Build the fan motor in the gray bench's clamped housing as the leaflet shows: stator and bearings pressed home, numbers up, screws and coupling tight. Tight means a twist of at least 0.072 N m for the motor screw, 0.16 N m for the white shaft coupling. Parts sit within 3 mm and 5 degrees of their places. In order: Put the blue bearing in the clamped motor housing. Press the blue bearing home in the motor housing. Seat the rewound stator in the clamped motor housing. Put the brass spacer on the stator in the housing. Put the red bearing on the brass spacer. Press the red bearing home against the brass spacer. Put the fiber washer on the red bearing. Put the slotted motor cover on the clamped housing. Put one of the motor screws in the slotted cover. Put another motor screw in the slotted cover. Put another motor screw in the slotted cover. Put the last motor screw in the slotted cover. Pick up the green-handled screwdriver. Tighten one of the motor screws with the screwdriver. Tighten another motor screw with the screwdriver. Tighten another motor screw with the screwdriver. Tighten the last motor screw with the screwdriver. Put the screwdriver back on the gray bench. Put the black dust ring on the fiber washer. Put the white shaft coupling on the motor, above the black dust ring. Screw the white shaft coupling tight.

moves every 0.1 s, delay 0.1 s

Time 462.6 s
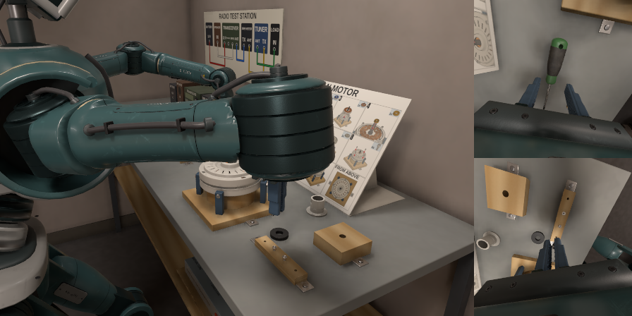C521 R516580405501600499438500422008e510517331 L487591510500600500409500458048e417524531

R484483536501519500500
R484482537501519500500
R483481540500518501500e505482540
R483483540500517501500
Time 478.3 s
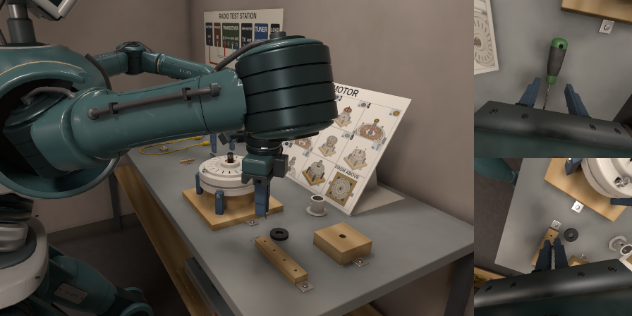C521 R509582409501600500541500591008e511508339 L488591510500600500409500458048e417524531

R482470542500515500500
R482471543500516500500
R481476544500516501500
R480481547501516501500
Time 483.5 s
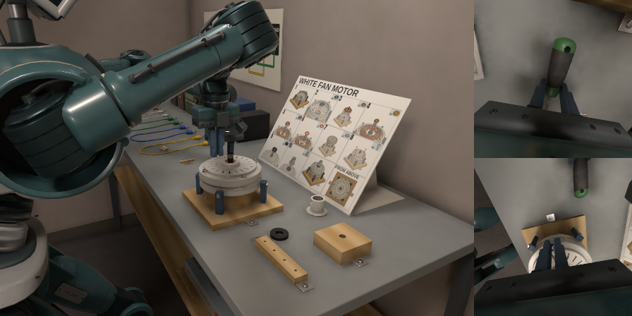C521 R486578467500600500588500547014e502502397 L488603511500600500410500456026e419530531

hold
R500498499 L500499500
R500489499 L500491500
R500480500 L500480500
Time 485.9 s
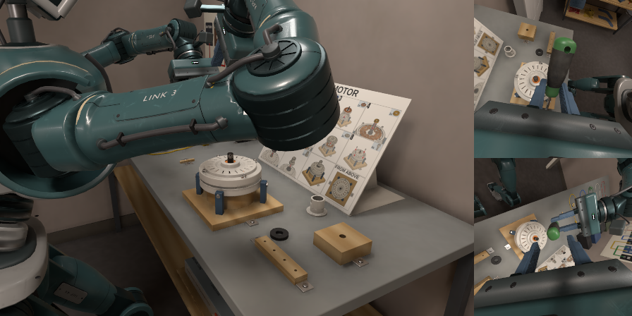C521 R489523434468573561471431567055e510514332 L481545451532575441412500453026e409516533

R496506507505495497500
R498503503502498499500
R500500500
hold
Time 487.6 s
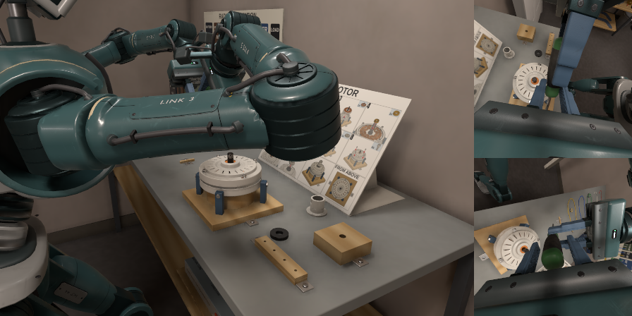C521 R482540447466571562467429562055e514518341 L481545451532574441412500452026e409516533

R500500500500500500460
R500500500500500500460
R500500500500500500460
hold
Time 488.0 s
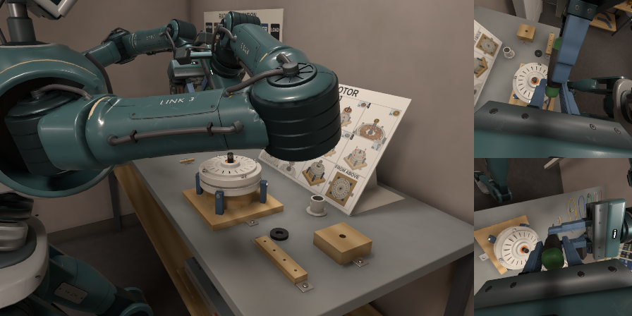C521 R482540447466571562467429562029e514518341 L481545451532574441412500452026e409516533

hold
hold
hold
L500500500500500500522
hold
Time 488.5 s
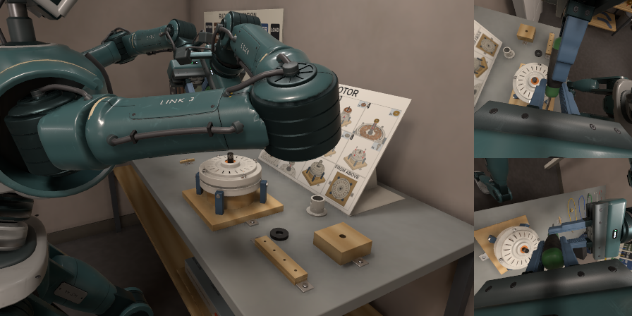C521 R482540447466571562467429562029e514518341 L481545451532574441412500452031e409516533

hold
hold
hold
hold
L498496503
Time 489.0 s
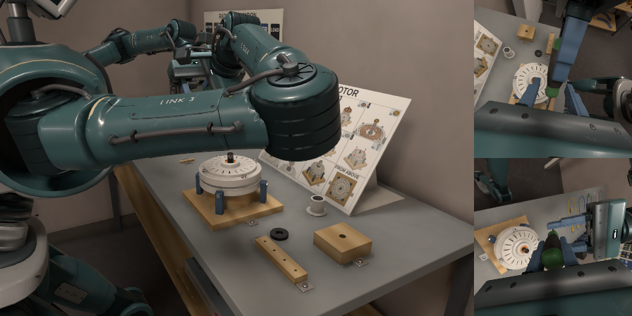C521 R482540447466571562467429562029e514518341 L481545451532574441412500452048e409516533

L495488509
L490481519500499499500
L484479528499497499500
R501499500500497497500 L478488533497494498500
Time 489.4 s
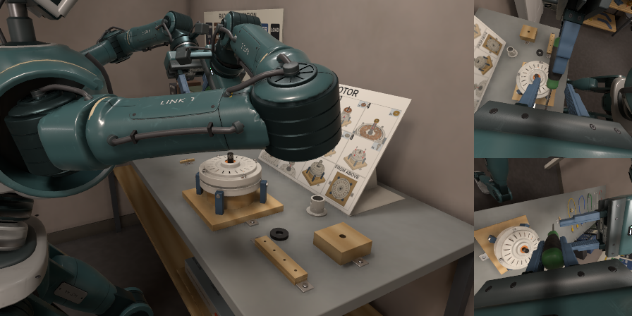C521 R482540447466571562467429562029e514518341 L477538459534574441413500450048e401516535

R502497501502491491500 L474505533495491496500
R503495503504484484500 L472518533494489495500
R503493505505477479500 L473523533494488495500
R504492505505473476500 L473523533493487495500
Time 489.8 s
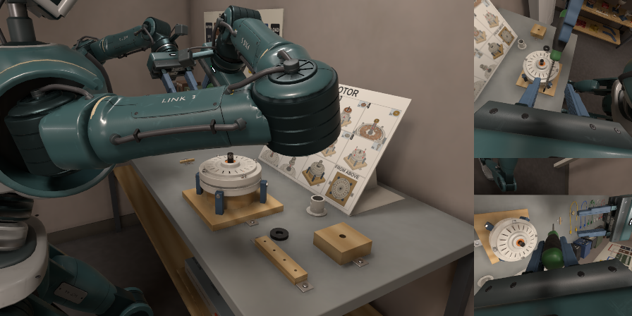C521 R483538448468575558440437549029e515517345 L465543474548566443422502437048e374525537

R504493505505472476500 L473523532493486495500
R505493505505470476500 L473522532494487495500
R505493505504470476500 L475521532495489496500
R505494505504469477500 L479519528495491497500e455506474
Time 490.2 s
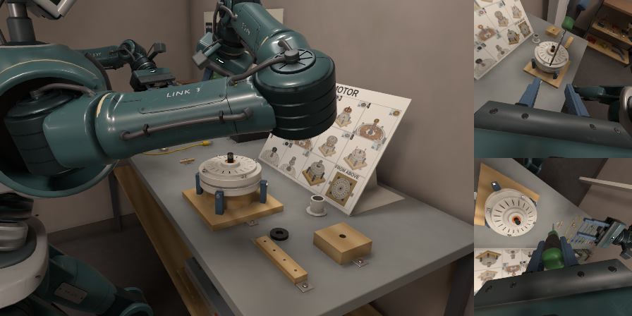C521 R485535450472582550408462511029e516515353 L453553488563557448436501424048e345530527

R504494506504469478500e499492518 L483515520497495498500e471506480
R505494506503468479500 L489509513499497499500
R505494506503467480500
R504495506502467481500
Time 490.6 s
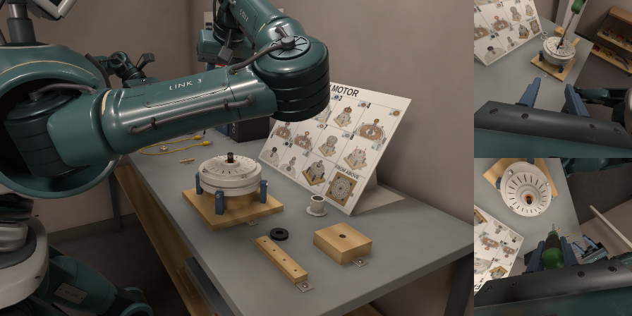C521 R487533452477588542407493464029e515513362 L448557494567555450440500420048e337531521

R504495506502467481500
R504494506501465482500 L500500500
R504495506501465483500
R504497507501465484500
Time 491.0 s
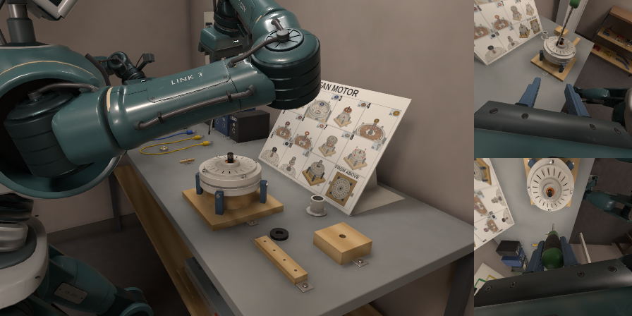C521 R489530455482593533437515423029e514511370 L448558494567555450440500420048e337531521

R504499507500465485500
R503500507499465486500
R502501507499464487500
R501502507499463487500
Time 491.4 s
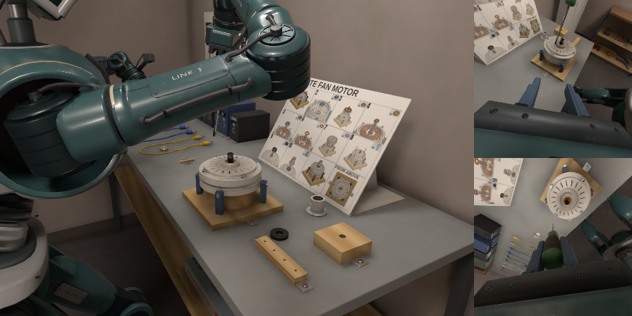C521 R490530458487596523488522403029e512510379 L448558494567555450440500420048e337531521

R501504507498464488500
R499505508497463489500e492489515
R497506508497462490500e491486514
R495506508496462491500e490485513
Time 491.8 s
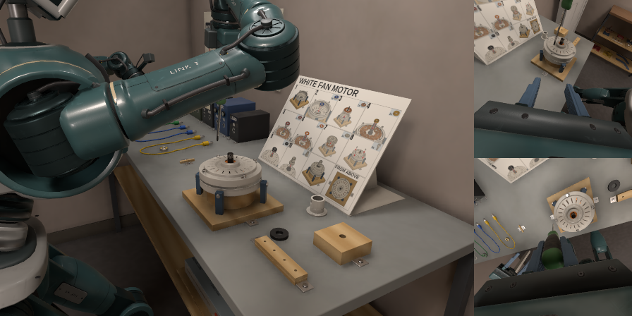C521 R490532461492599514544516412029e509506386 L448557494567555450440500420048e337531521

R495508508496462492500e490489515
R496507509496463493500e489489515
R496507508495464494500e489491515
R496506507495468495500e490495515 L500500500
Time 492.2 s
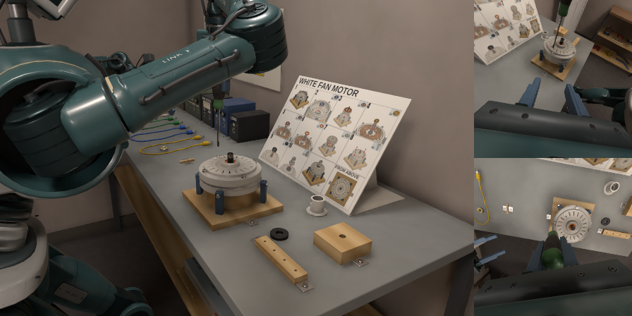C521 R488536465497600504585504447029e504502392 L448558494567555450440500420048e337531521

R497505506496475497500e493499512
R498503504498484499500
R499501501
hold
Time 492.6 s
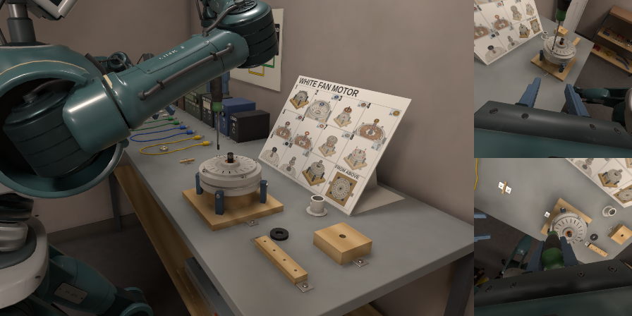C521 R487537466499600500595501470029e502502396 L448558494567555450440500420048e337531521

hold
hold
R500503499
R500507497499500499500
R500508498
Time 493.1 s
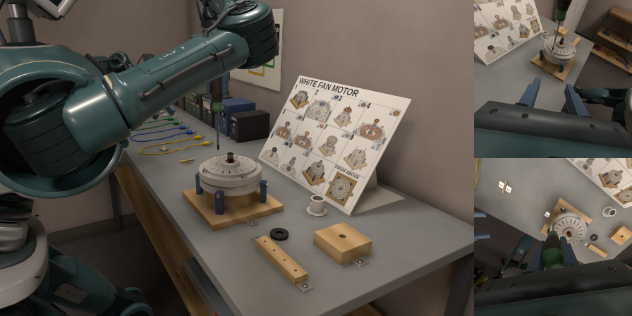C521 R487538466500600500595500470029e503502395 L448558494567555450440500420048e337531521

R500506499
R500506500
R500506500500504500500
R501504500501524499500
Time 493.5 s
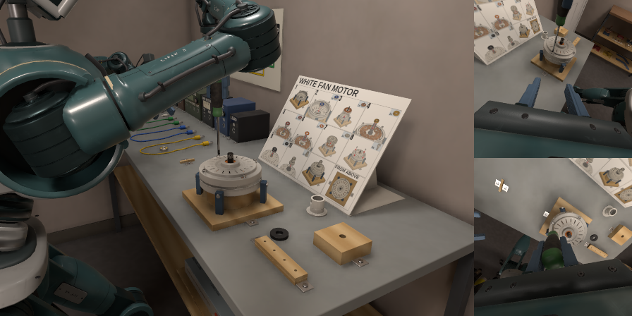C521 R487541466500600499595500469029e503503395 L448558494567555450440500420048e337531521

R502504499501546499500
R503503499500558500500
R502503499500560499500
R501503498500560499500e497488495
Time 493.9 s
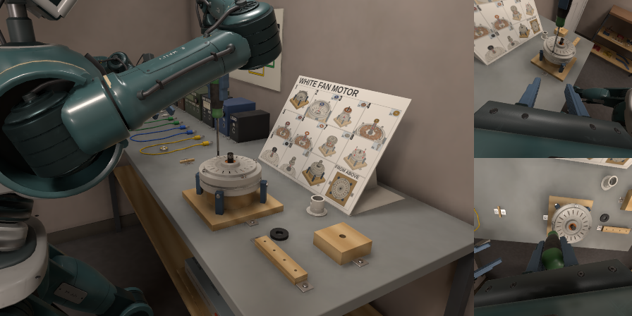C521 R487541465499600500556500417029e503501394 L448558494567555450440501420048e337531521

R501503497500561499500
R501503497500560499500
R501503498500561499500
R500504498499560500500
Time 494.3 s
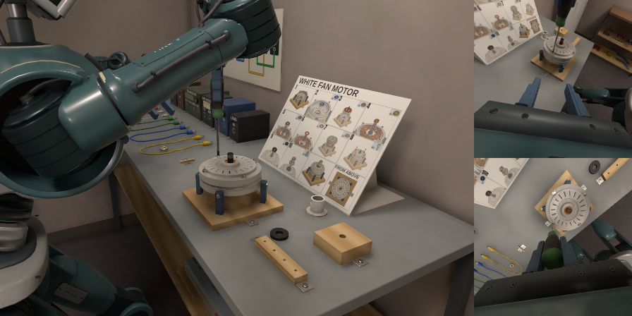C521 R487541464500600500472500404029e502496391 L448558494567555450440500420048e337531521

R499504498499560499500e493486497
R499504498499561499500e492484497
R498504498499560499500e492485497
R498504498499560500500e491486498
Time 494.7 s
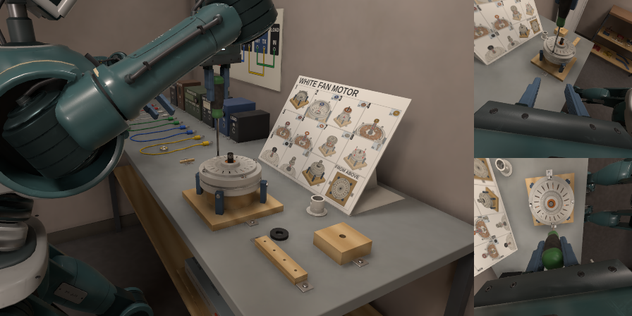C521 R487541464500600500408500461029e499490390 L448558494567555450440501420048e337531521

R498504499499559500500
R498504500499560500500
R498504500499561500500
R498504500499560500500
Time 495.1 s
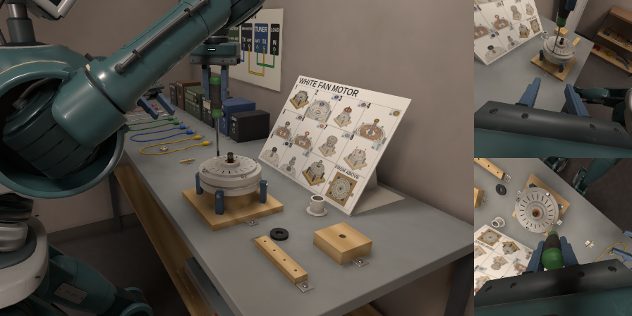C521 R486541464500600501411500546029e495484389 L448558494567555450440500420048e337531521

R499505501499560500500e484485503
R499505501498560500500e482484505
R499505501499560500500
R500505501499560500500
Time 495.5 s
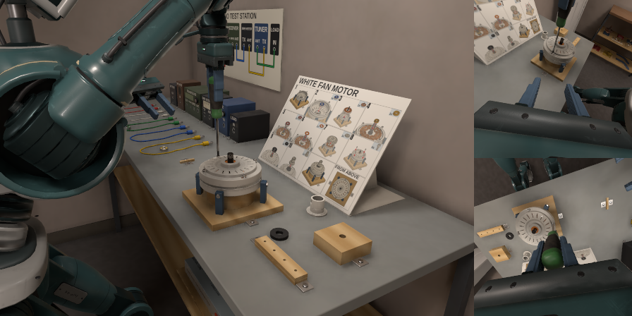C521 R485541465500600501478499598029e488477390 L448557494567555450440501420048e337531521

R501505501499557500500
R501505501498537500500
R500505500
hold
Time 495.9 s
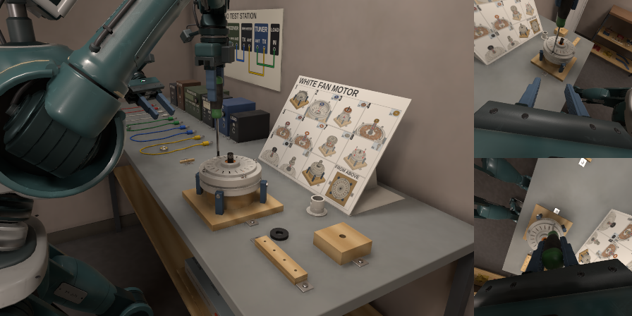C521 R486541465500600500541500591029e484475391 L448558494567555450440500420048e337531521

hold
R500503499
R500500499499499500500
R500495499499493500500
R500489499499484499500
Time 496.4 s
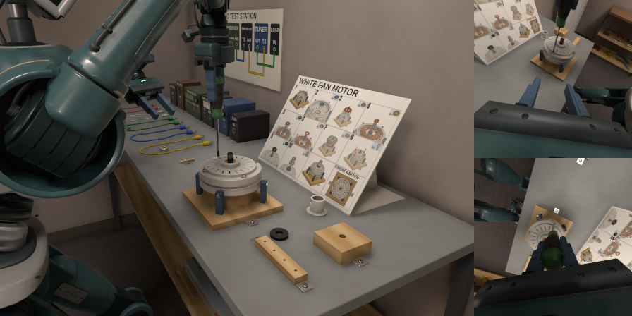C521 R486540465500600500538500593029e484475391 L448558494567555450440500420048e337531521

R499489499499467500500
R499495498500451500500
R501498498500443501500
R501498498500442501500e513511498
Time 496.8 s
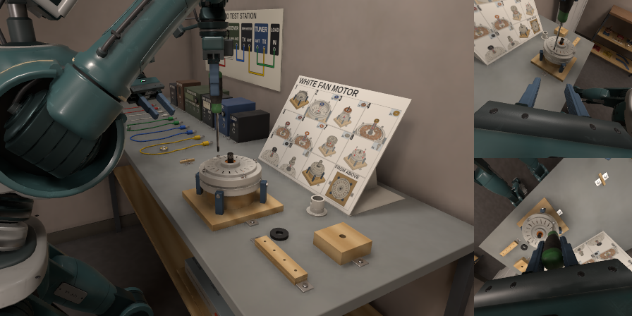C521 R486537464500600499476501597029e489478390 L448558494567555450440500420048e337531521

R501497499500441500500
R500497499500441500500
R501498499500441500500
R502498500500441500500
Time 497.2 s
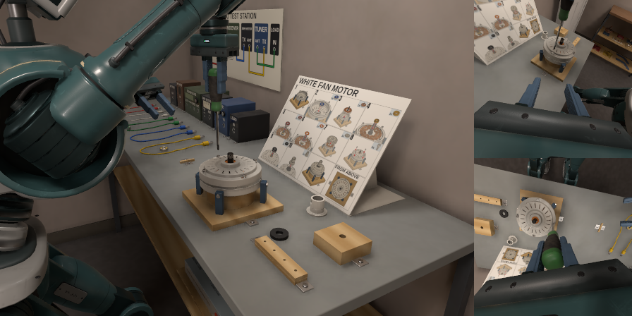C521 R486536464501600500410501544029e494484390 L448558494567555450440500420048e337531521

R502498500499440500500
R502498501499441501500e507512503
R502498502500441501500
R502498502500441500500
